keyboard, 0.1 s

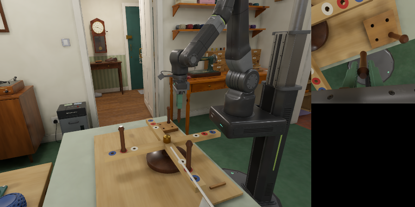R 105 298 808, 0 100 0, -7 0 100, 20. Base. Camera 470, -1 33 94, 100 3 0

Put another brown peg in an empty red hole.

> d11 r4 s19 x20
